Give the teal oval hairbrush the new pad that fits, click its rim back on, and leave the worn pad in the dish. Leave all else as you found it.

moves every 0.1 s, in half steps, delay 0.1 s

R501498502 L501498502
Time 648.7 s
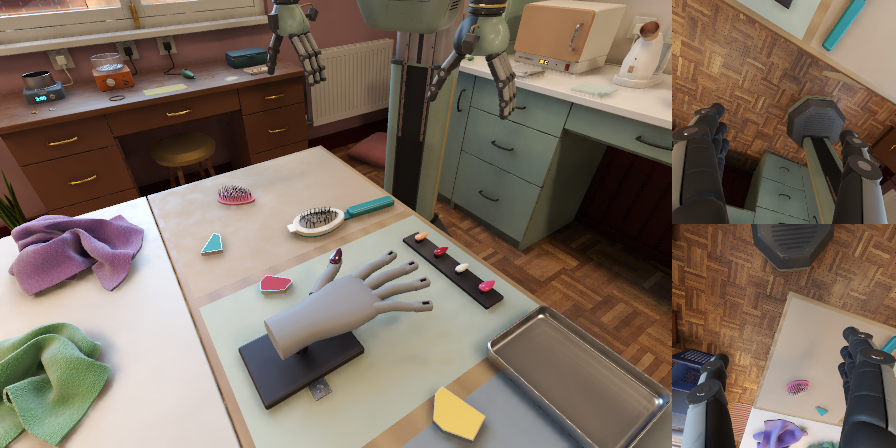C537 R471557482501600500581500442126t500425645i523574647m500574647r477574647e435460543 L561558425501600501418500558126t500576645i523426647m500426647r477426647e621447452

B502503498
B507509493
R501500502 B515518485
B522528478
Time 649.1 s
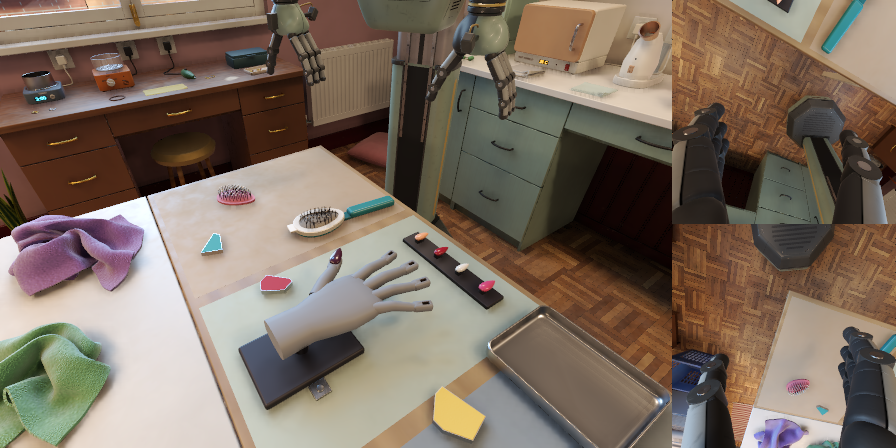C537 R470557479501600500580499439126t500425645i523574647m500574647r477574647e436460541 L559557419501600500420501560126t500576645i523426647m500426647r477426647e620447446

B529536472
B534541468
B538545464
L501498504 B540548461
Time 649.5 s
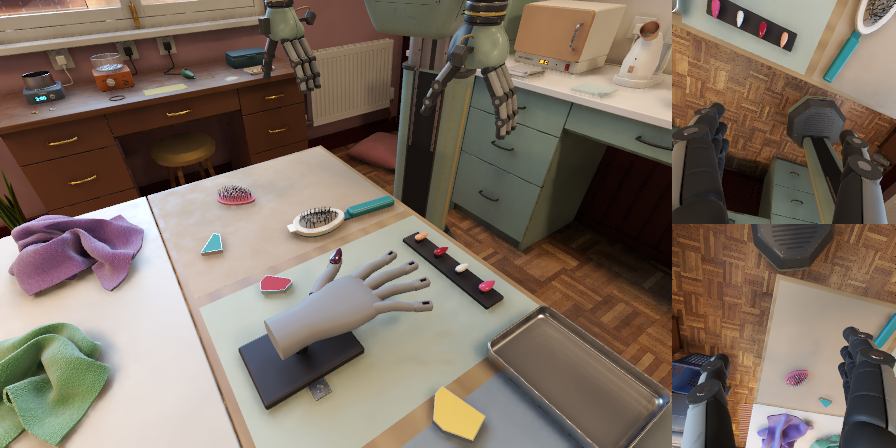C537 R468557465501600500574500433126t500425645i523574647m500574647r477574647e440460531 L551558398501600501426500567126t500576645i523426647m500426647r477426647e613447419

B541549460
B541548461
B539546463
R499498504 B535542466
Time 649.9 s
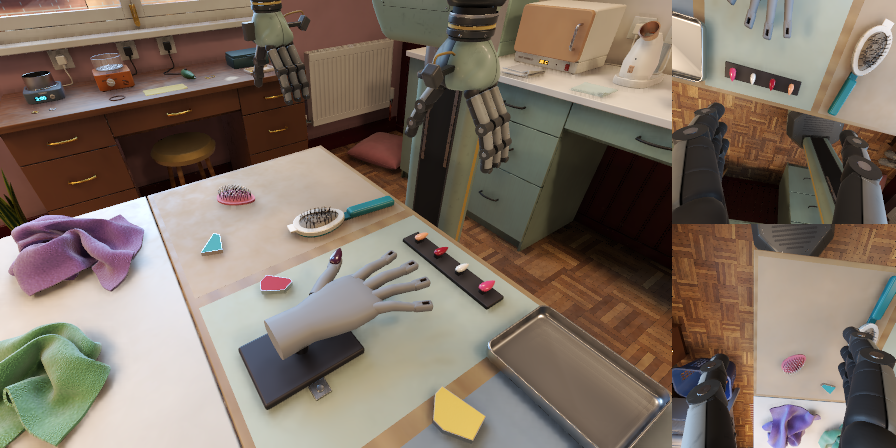C537 R462557450501600500565500424126t500425645i523574647m500574647r477574647e442460518 L537558373501600501434500576126t500576645i523426647m500426647r477426647e601447386

B530537470
B525531475
B518523482
B511514489
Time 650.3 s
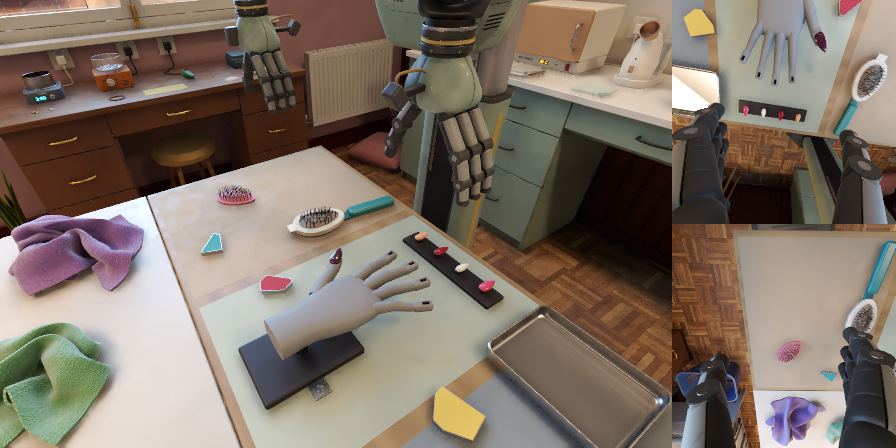C537 R458557440501600500559500419126t500425645i523574647m500574647r477574647e444460510 L527558358501600501441500580126t500576645i523426647m500426647r477426647e592447366

hold
hold
R502498506500498500500 L504496507501498502500 B500500500
R506504492500490500500t500503500i500496500m500496500r500496500 L509502504510488514500t500496500i500504500m500504500r500504500
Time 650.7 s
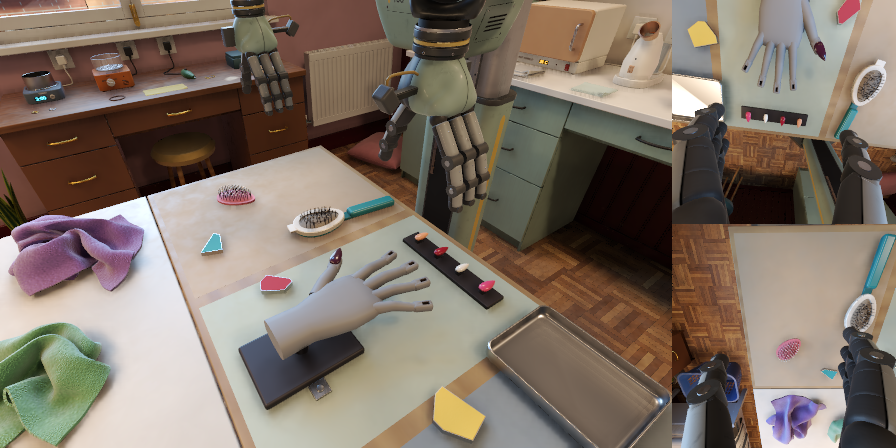C537 R458557440501600500559500419126t500425645i523574647m500574647r477574647e444460509 L526557358500600500441500581126t500576645i523426647m500426647r477426647e592447364

R512510476500480500500t500507500i500493500m500493500r500493500 L516512500522478527500t500493500i500508500m500508500r500508500
R520514466500468500500t500510500i500491500m500491500r500491500 L523516502531466533500t500490500i500510500m500510500r500510500
R526514464500460500500t500510500i500490500m500490500r500490500 L528514511536458534500t500489500i500510500m500510500r500510500
R521512476500464500500t500509500i500490500m500490500r500490500 L521510515529464525500t500491500i500510500m500510500r500510500
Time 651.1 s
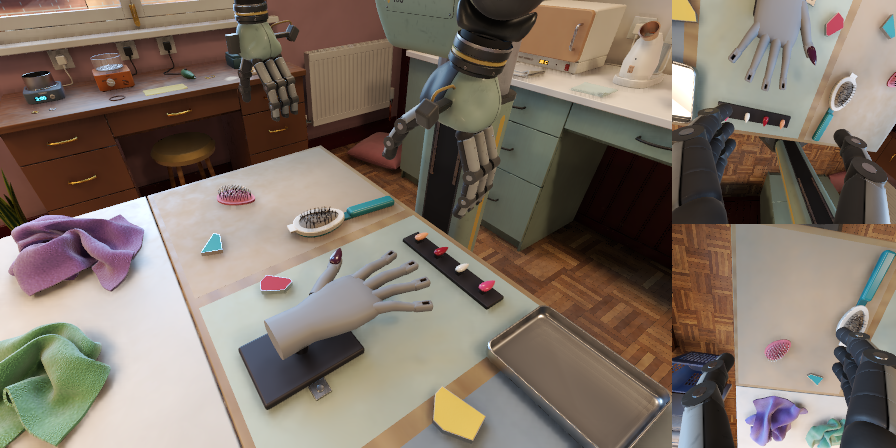C537 R461560433501600501576500435111t500434646i523563647m500563647r477563647e445461502 L530561358475595519427469561111t500566645i523437647m500437647r477437647e618466358

R511508487498474501500t500507499i500489499m500489499r500489499 L512506513521476517500t500493500i500510500m500510500r500510500
R504506493498480501500t500506499i500491499m500491499r500491499 L507504511517482510500t500494500i500511500m500511500r500511500
R504506493500480500500t500506500i500496500m500496500r500496500 L506504509517484508500t500494500i500511500m500511500r500511500e534564503
R508506490500480500500t500505500 L510506506519484509500t500493500i500511500m500511500r500511500e534536512
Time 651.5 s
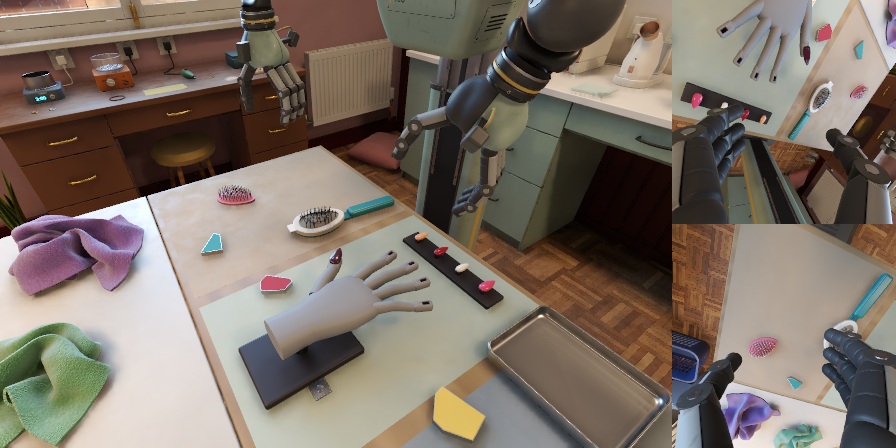C537 R463562430501600500587500451092t500443645i523552646m500552646r477552646e447461498 L531563361461587529422452541088t500557646i523452647m500452647r477452647e631485359

R512506484500476500500t500507501i500493500m500493500r500493500 L512508507523480510500t500492499i500511500m500511500r500511500e534498520
R516508481500468500500t500498500i500499500m500499500r500499500e516496473 L516510512529472509500t500491499i500505500m500505500r500505500e529476525
R517510479498460501500t500500499 L515512519535468507500t500491500i500505500m500505500r500505500
R516510475498452501500t500502499i500500501m500500501r500500501 L510512522538464502500t500490500i500504500m500504500r500504500
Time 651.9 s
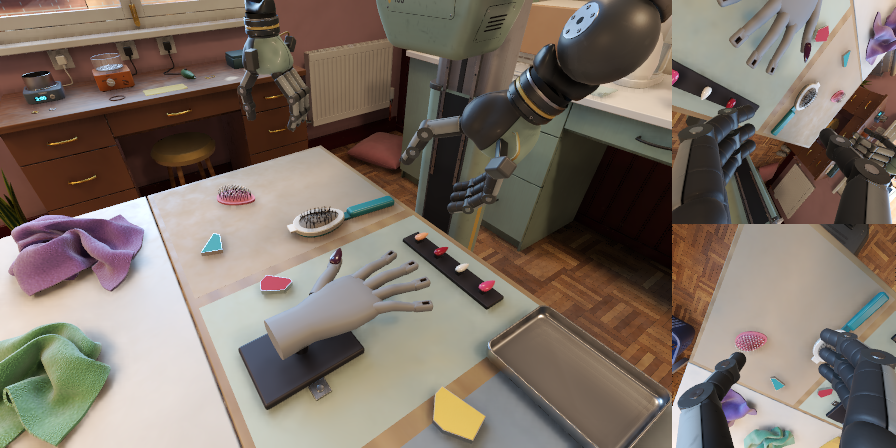C537 R467564424501600500597499476089t500444645i523551647m500551647r477551647e450460493 L533565364448577538420441510071t500548645i523460647m500460647r477460647e637481364

R516512473500450500500i500501500m500501500r500501500 L504512524538462494500t500499500i500501500m500501500r500501500
R518514473500448500500 L497512528533462485500t500490499i500507499m500507499r500507499
R518514473500448500500 L490510534527462476500t500500499i500501500m500501500r500501500
R516512475500448500500e526496464 L483508538518462466500t500497500
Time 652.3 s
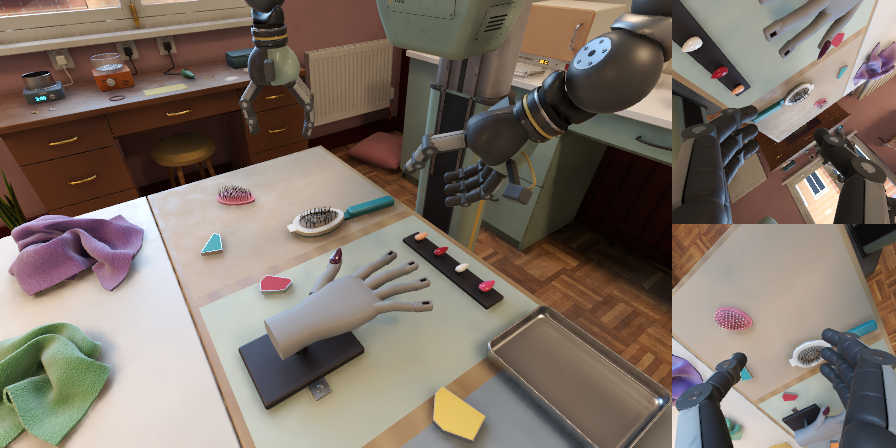C537 R470567419501600501599499511086t500447645i523551647m500551647r477551647e454461485 L532567369446574541416451477060t500542645i523464646m500464646r477464646e638482365

R517512477499448498500e526496466 L478508541512462458500t500497500
R515510479500456500500 L475506540505464457500t500497500
R512510482500460500500 L477506537500464459500e432648454
R510508483498466501500 L479506530497470464500e411638459
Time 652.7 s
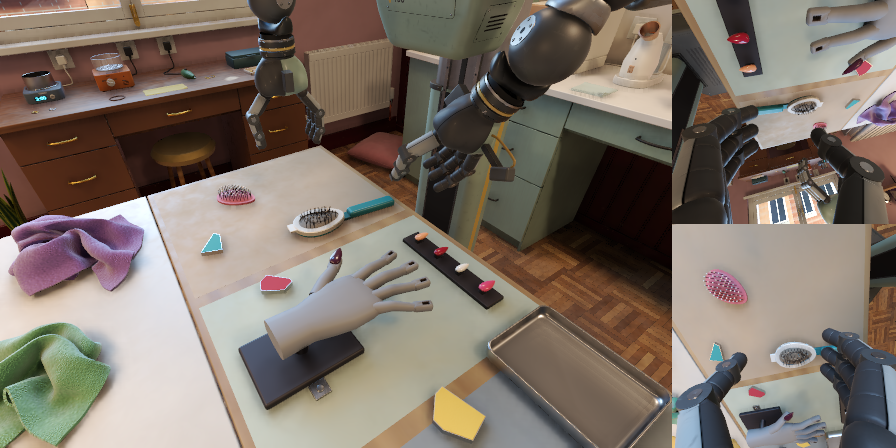C537 R474570413501600501589499545086t500447645i523551647m500551647r477551647e459460479 L528570377461587532415480451060t500540645i523462647m500462647r477462647e629504357

R508506490498476501500 L482504525495478472500e411588468
R505504497500482500500 L485502521495486481500e427534476
R506502498500486500500 L489500520496488485500e447490479
R505502497500486500500 L490500517496486485500e447470479
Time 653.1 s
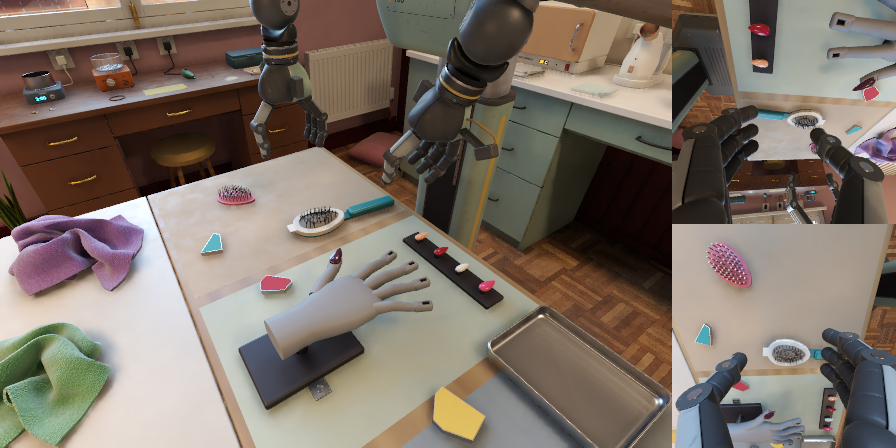C537 R475571411501600501580499560086t500447645i523551647m500551647r477551647e461460476 L524571381474594523421493439060t500540645i523462647m500462647r477462647e614513351

R505502495500486500500 L490502517496486485500e447468481
R505504495500486500500 L488502516496488485500e448464483
R505504497500486500500 L488502516496488485500e446462485
R506506492499480498500 L484508525492480479500e419456484
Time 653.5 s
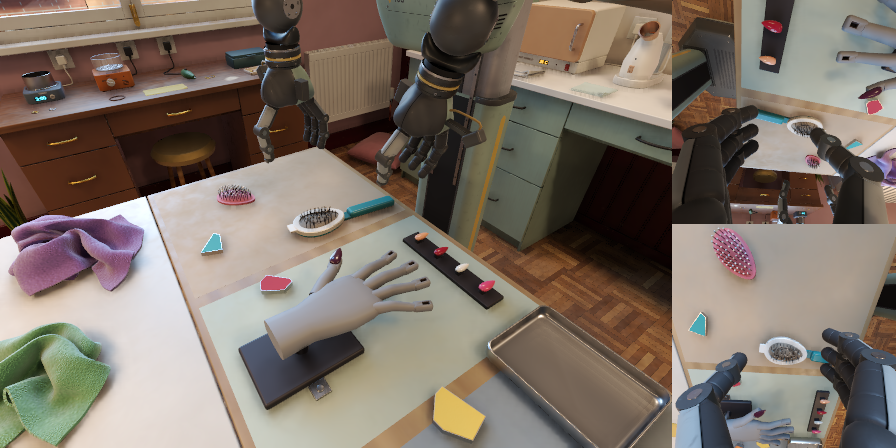C537 R476572409501600501574499567086t500447645i523551647m500551647r477551647e463460474 L522572383482597519426499432060t500540645i523462647m500462647r477462647e603505347

R510510489500472500500e506504492 L480514532489472472500e385444487
R509512487500466500500e519506478 L476516533486466469500e369436497
R512516482500458500500e522510474 L478520533489458474500e388446507
R515518479500452500500e516522473 L486524533493452483500e418462511
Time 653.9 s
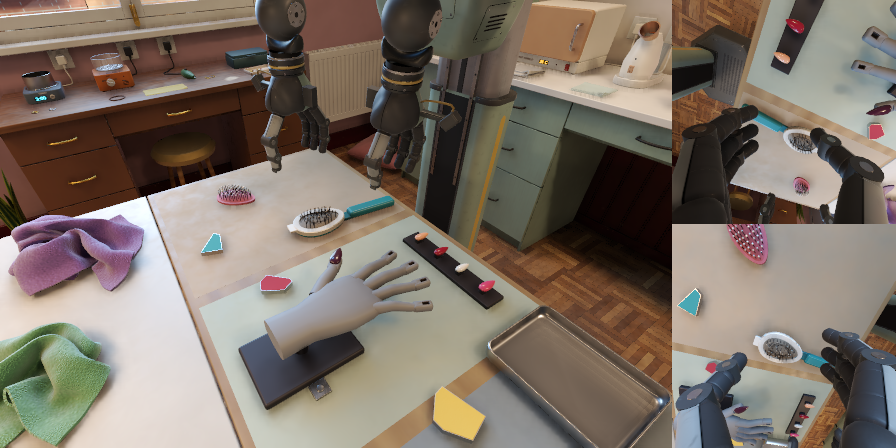C537 R478575406501600501554498584086t500447645i523551647m500551647r477551647e467462470 L517576389499600507447505416060t500540645i523462647m500462647r477462647e578493346

R517522479500450500500e506536474 L493526529497448490500e451474509
R517524479500448500500e502542475 L496526526501448496500e471478508
R515528479500446500500e504544474 L496526524502448499500e481480507
R512532482500448500500e504546476 L493528522502448501500e485490504
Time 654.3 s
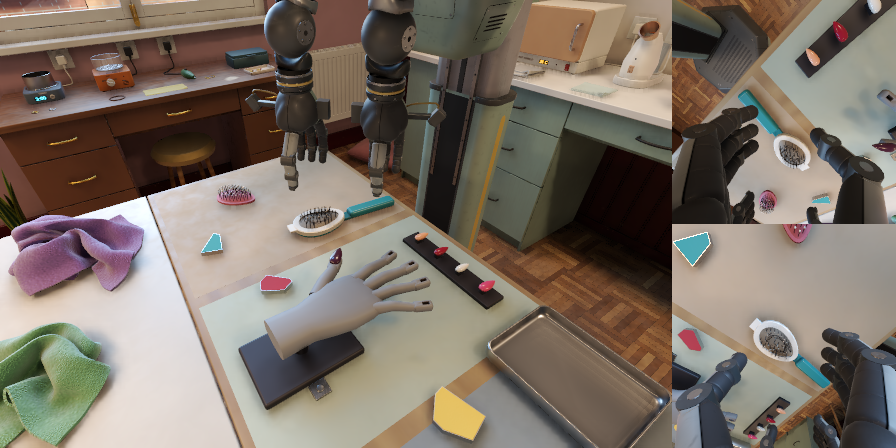C537 R482582400501600502512498599086t500447645i523551647m500551647r477551647e468470465 L516583395501600506489506401060t500540645i523462647m500462647r477462647e569487348

R510536485500448500500e504548476 L495532522502448501500e488510501
R510538485500448500500e505550478 L497534519502448499500e489524497
R509542487500450500500e503552481 L498538515504448499500e493530498
R508544492501452502500e502550485 L497540511502450501500
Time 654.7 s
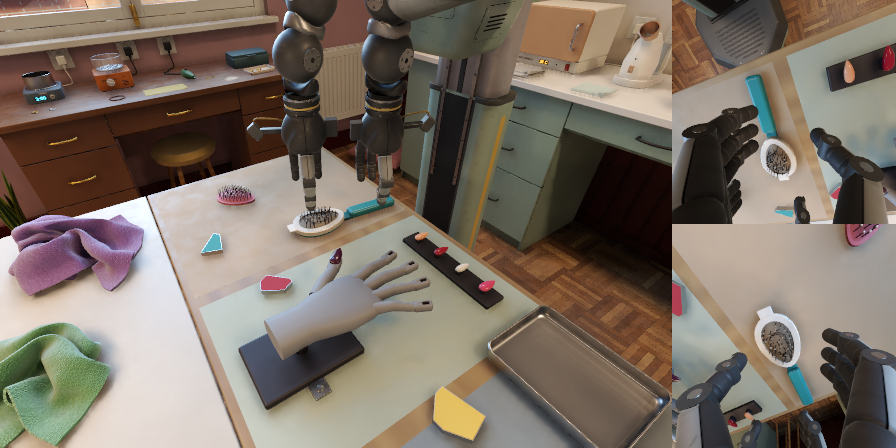C537 R483590397500600502478498598086t500447645i523551647m500551647r477551647e468480460 L515590398499600507523508403060t500540645i523462647m500462647r477462647e567491348

R505538497499462502500e501548487 L500536508501460502500
R502526501498476501500e495538495 L502524506501474502500
R501514504500486500500e496522499 L501512504500486500500
Re499514498
